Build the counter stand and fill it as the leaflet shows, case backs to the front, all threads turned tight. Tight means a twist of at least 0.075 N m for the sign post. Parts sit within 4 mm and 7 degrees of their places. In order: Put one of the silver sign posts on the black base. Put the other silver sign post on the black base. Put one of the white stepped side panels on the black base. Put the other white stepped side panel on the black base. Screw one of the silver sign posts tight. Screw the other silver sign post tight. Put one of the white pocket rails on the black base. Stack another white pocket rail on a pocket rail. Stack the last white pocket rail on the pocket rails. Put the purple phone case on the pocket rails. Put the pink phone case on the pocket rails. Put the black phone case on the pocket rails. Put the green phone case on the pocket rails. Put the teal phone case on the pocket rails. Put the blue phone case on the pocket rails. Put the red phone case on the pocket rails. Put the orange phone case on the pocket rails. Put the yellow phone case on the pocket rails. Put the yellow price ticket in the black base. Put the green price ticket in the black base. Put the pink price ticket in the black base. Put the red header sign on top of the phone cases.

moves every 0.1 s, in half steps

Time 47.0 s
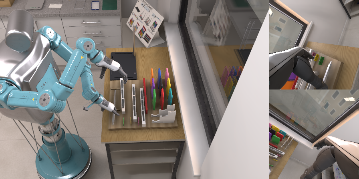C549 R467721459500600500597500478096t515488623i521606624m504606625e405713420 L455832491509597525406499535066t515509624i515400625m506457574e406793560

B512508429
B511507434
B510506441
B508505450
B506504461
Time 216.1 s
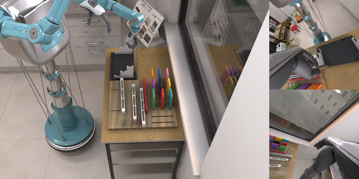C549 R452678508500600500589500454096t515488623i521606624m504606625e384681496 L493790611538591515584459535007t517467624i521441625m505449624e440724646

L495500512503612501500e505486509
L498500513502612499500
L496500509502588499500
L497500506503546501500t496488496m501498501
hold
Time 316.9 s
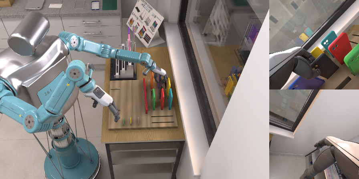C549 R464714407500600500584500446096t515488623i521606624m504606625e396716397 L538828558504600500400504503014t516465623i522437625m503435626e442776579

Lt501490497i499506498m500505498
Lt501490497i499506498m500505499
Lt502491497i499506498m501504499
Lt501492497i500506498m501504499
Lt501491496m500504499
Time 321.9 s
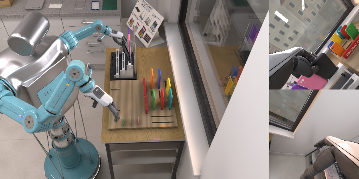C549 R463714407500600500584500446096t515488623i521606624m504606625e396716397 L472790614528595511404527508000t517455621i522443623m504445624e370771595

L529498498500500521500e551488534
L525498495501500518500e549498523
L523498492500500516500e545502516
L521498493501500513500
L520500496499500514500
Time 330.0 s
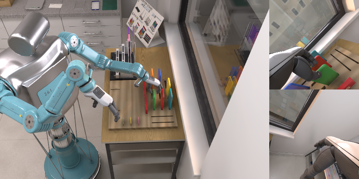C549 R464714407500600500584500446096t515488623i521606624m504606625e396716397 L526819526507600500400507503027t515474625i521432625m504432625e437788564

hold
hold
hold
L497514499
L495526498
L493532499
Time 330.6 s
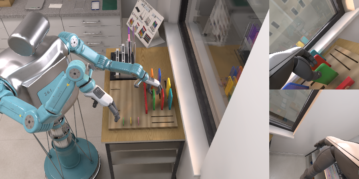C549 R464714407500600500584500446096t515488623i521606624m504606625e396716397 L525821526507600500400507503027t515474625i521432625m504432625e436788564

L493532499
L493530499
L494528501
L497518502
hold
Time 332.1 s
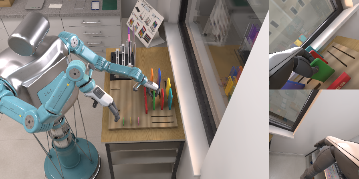C549 R464714407500600500584500446096t515488623i521606624m504606625e396716397 L524828526507600500400507503000t517456621i521443622m504442624e433790564

Lt501491497m501505499
Lm501505499
Lt500491496m501506497
hold
L500486500m500506497
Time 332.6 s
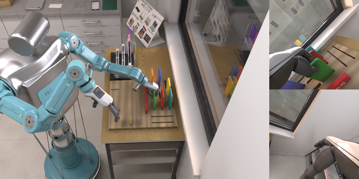C549 R464714407500600500584500446096t515488623i521606624m504606625e396716397 L524828526507600500400507503000t517456621i521443622m505444624e433790564

L500462500
L498440501
L494428501496502500500
L482424501487502505500
L465424503477504508500
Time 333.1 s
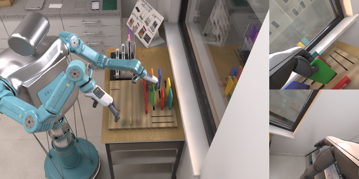C549 R464714407500600500584500446096t515488623i521606624m504606625e396716397 L521812526506600494400506503000t517456621i521443622m504445624e435788566

L453430506468506509500
L446434505465506511500
L443440509463506511500
L443444518461506512500
L443456537463506511500
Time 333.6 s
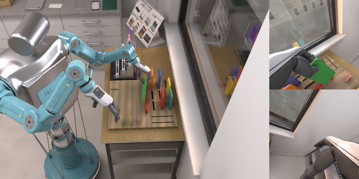C549 R464714407500600500584500446096t515488623i521606624m504606625e396716397 L507795528496593462400499508000t517456621i521443622m504445624e429788573

L441468563465506511500
L442482585468506509500
L447494598474504507500
L450500603481502506500
L451502605486502503500
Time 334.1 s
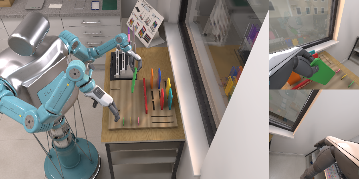C549 R464714407500600500584500446096t515488623i521606624m504606625e396716397 L492791550490581442401496512000t517456621i521443622m504445624e413789581

L450504603489502501500
L450504603493500499500
L450502603
L450500603499500498500
L449500602503498496500
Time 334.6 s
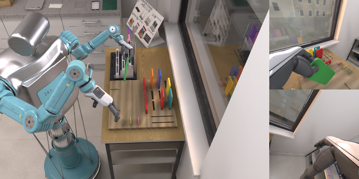C549 R464714407500600500584500446096t515488623i521606624m504606625e396716397 L478791577491578438401499513000t517456621i521443622m504445624e400786587

L448500600509498495500e469486518
L448500600513496495500
L450500599514496492500
L450500599516496491500
L450498599520496491500
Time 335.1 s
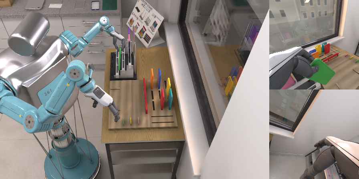C549 R464714407500600500584500446096t515488623i521606624m504606625e396716397 L465792603499585448401505509000t517456621i521443622m504445624e392782592

L455500596526494490500
L468502591532492487500
L481506586535490485500
L492508580537490484500
L498508574535492485500
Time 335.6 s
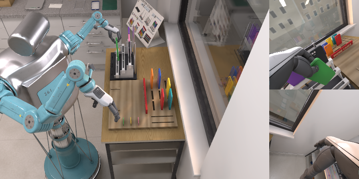C549 R464714407500600500584500446096t515488623i521606624m504606625e396716397 L459793627514596475401515504000t517456621i521443622m504445624e386778594

L500510571535492485500
L500510571535490485500
L499510572535490485500
L499512569535492485500
L500514566533492486500
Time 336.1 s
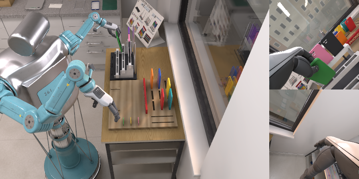C549 R464714407500600500584500446096t515488623i521606624m504606625e396716397 L459796647527596506404527504000t517456621i521443622m504445624e385779593

L501522552525492488500
L500532530515496494500
L500530509
L501516502502500499500
L500504500
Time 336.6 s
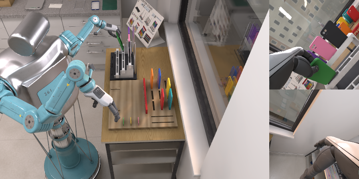C549 R464714407500600500584500446096t515488623i521606624m504606625e396716397 L460802653531594516405531504000t517456621i521443622m504445624e386781591

hold
hold
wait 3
L497504502503510496500
L495508503503520494500
L497510502502516495500
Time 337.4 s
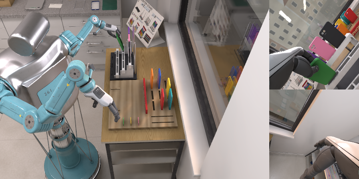C549 R464714407500600500584500446096t515488623i521606624m504606625e396716397 L459802653534593515406533511000t517456621i521443622m504445624e386781592

L497510499
L493506499
L488504500501500502500
L500500500500500509500
L515498498500500516500
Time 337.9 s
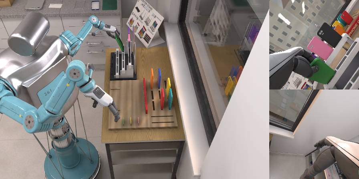C549 R463714407500600500584500446096t515488623i521606624m504606625e396716397 L458804653533593515406531513000t517456621i521443622m504445624e386780592

L526496497499500519500
L526496497499500519500
L523498496500500516500
L522500495500500516500
L523500492499500514500
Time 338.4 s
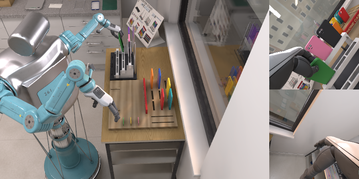C549 R464714407500600500584500446096t515488623i521606624m504606625e396716397 L463804652518597514402516513000t517456621i521443622m504445624e390776597

L521500493498500513500
L512502505493500508500
L506502515489500504500
L503504521485500502500
L502504524484500500500
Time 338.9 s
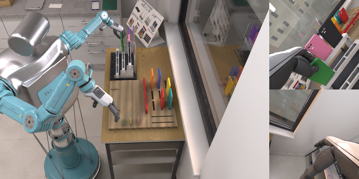C549 R464714407500600500584500446096t515488623i521606624m504606625e396716397 L466804654511599506401510513000t517456621i521443622m504446624e395771602

L502504524484500500500
L503504521487500501500
L501512513494500497500
L497520506500500496500
L496516500503500496500
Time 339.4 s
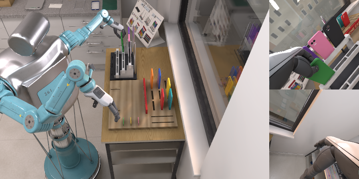C549 R464714407500600500584500446096t515488623i521606624m504606625e396716397 L466807658513599497402513512000t517456621i521443622m504446624e400767605

hold
hold
hold
Lt499503502i499497500m500497500
Lm501497500
Lm501497500
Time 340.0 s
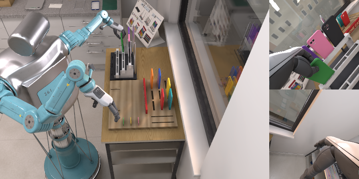C549 R464714407500600500584500446096t515488623i521606624m504606625e396716397 L466808657514599498402514512001t516458622i521441622m505443624e400768604

Li499497500m501497500
Li500497500m500497500
Li500495502m499497500
Li501494502m499497500
Li501494502m499497500
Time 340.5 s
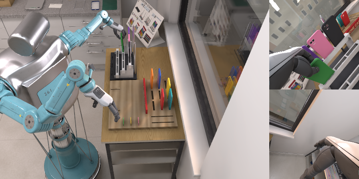C549 R464714407500600500584500446096t515488623i521606624m504606625e396716397 L466808657514599498402514512006t516459623i520436623m505440624e400768604

Li501494501m500496500
Li500494501m500496500
Li500494501m500496501
Lm500495501
Lm500495501
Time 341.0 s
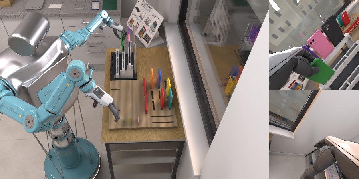C549 R464714407500600500584500446096t515488623i521606624m504606625e396716397 L466808657514599498402514512014t516459623i521426625m504433625e400768604

L498498501500500491500i500499500m500496501
L497496502502500478500m500496500
L496494500500500468500m500496500
L495492498501500465500
L496492500501500465500
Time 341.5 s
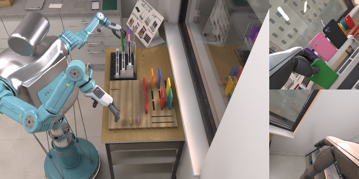C549 R464714407500600500584500446096t515488623i521606624m504606625e396716397 L466806658533594499406533512018t516459623i521425625m504427625e398773601

L498492501500500463500
L500494500500500463500
L507494501500500463500
L513496499501500465500
L518498499501500470500
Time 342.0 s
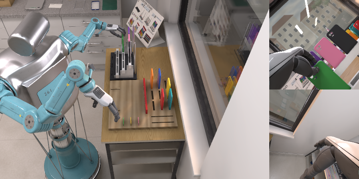C549 R463714407500600500584500446096t515488623i521606624m504606625e396716397 L468804658562579500422561513018t516459623i521425625m504426625e400777597

L516500500500500479500
hold
L498500501
L487500501
L481498499
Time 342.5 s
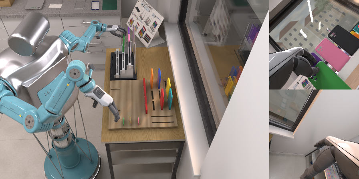C549 R464714407500600500584500446096t515488623i521606624m504606625e396716397 L470803658569573500428568513018t516459623i521425625m504426625e402777597

L481496499
L486494499
L491492500
L493486499
L496478500
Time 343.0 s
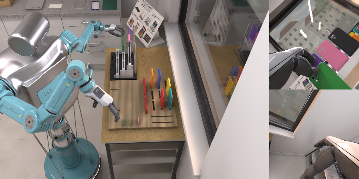C549 R464714407500600500584500446096t515488623i521606624m504606625e396716397 L466801658569573500428568513018t516459623i521425625m504426625e399778597

L497480499
hold
L500498500
hold
hold
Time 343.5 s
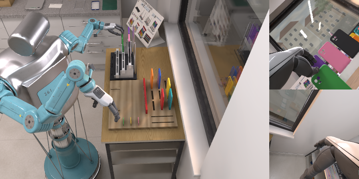C549 R464714407500600500584500446096t515488623i521606624m504606625e396716397 L466799658569573500428568513018t516459623i521425625m504426625e398778597

L503486480496508505500t499512501i500507500m500506500
L509472458490516508500t499516501
L513470438485522510500
L516472422481526515500
L519474411479530516500t500502500
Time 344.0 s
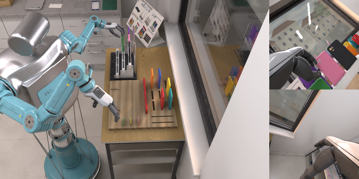C549 R464714407500600500584500446096t515488623i521606624m504606625e396716397 L468794647563576486425565516026t515473624i521432625m504432625e397779595

L520474409479530516500
L522472403480528518500
L522470396480526518500
L523470393482524517500
L523472393485522518500
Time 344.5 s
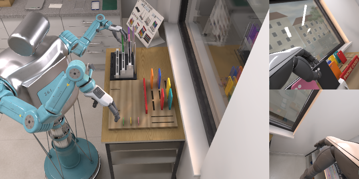C549 R464714407500600500584500446096t515488623i521606624m504606625e396716397 L473786618542580457420555525027t515474624i521432625m504432625e398782592

L524472395486520517500e517516481
L528476395488518516500
L541490397488516516500
L554504404491514517500
L568520416496510514500
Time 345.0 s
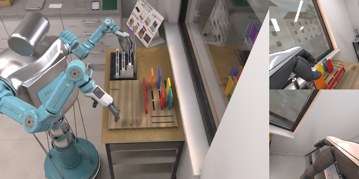C549 R463714407500600500584500446096t515488623i521606624m504606625e396716397 L482782591521580444417545533027t515474624i521432625m504432625e404785588

L578534427500504512500
L583542431504498511500
L583542431506496510500
L583542431508494510500
L584542433510492510500
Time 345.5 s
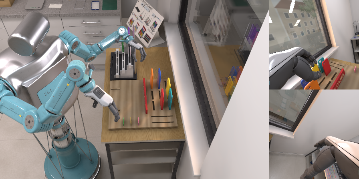C549 R464714407500600500584500446096t515488623i521606624m504606625e396716397 L503792572512584447413535535027t515474624i521432625m504432625e416786584

L586544432513490511500
L585542430517488509500
L583542431518486508500
L583542431520482507500
L583542431524480507500e561496450
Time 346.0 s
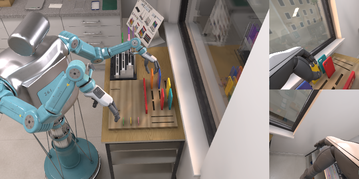C549 R464714407500600500584500446096t515488623i521606624m504606625e396716397 L524803554508591460407521529027t515474624i521432625m504432625e430785578

L584542428527478508500
L582542429529476507500
L580542430531476506500
L578540434531474506500
L572536437531476506500
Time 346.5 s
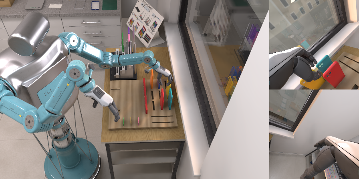C549 R464714407500600500584500446096t515488623i521606624m504606625e396716397 L545814537507599486401508513027t515474624i521432625m504432625e449781560

L559530449525480504500
L541522463517486502500
L522514481510492501500
hold
hold
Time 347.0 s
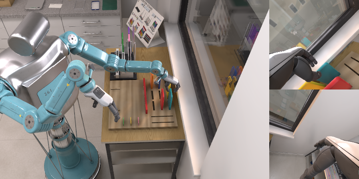C549 R464714407500600500584500446096t515488623i521606624m504606625e396716397 L555819529504600500400504503027t515474624i521432625m504432625e458774547

hold
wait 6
L498500501
hold
hold
hold
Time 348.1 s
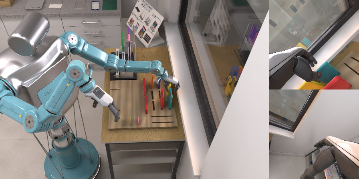C549 R464714407500600500584500446096t515488623i521606624m504606625e396716397 L554819530504600500400504503027t515474624i521432625m504432625e458774547

L498512501
L496524500501500502500
L493532499
L495530498
L493532499
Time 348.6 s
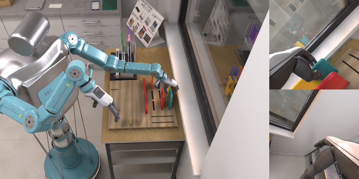C549 R464714407500600500584500446096t515488623i521606624m504606625e396716397 L553826530504600500400504503027t515474624i521432625m504432625e457775546

L493528499
L496518500
hold
L500500500
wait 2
Lt500497501i501503501m499503501
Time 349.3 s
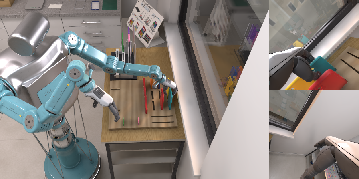C549 R464714407500600500584500446096t515488623i521606624m504606625e396716397 L552829530504600500400504503027t515474624i521432625m504432625e456776546

Lt501490498i501506499
Lt501490498
Lt501490497i500506498m500504499
Lt501491498i500506498m500505499
Lt501493498i500506498
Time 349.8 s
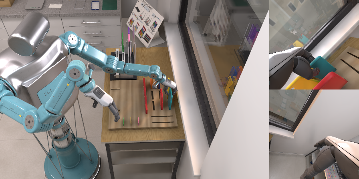C549 R464714407500600500584500446096t515488623i521606624m504606625e396716397 L552829530504600500400504503005t516460622i522442623m504438625e456776546

Lt501493499i500506498m500504499
Lt501494499i499506498m501504499
Lt501494499m501504499
Lt501494498i499505498m500504499
Lm500504499
Lm500504499
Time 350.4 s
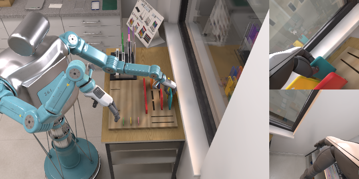C549 R464714407500600500584500446096t515488623i521606624m504606625e396716397 L552829530504600500400504503000t517457622i521444623m504444624e456776546

Lm500505498
L500486500m500505498
L500462500
L500440500
L498426501
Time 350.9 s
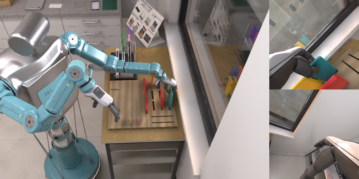C549 R464714407500600500584500446096t515488623i521606624m504606625e396716397 L552822530504600500400504503000t517457622i521444623m504446624e456776547

L497414499
L494402497
L489392497
L486388496
L486386496
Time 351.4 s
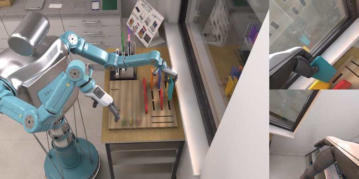C549 R464714407500600500584500446096t515488623i521606624m504606625e396716397 L551799529504600500400504503000t517457622i521444623m504446623e459773550

L485386494500500500500
L484386495
L485386497
L480388504
L467394514502500499500
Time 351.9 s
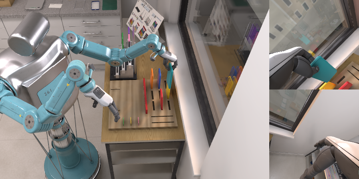C549 R464714407500600500584500446096t515488623i521606624m504606625e396716397 L546766529504600500400504503000t517457622i521444623m504446623e465762549

L450412533503500496500
L432436554503500496500
L422460569503500496500
L417474576503500496500
L416482579503500496500e465514588
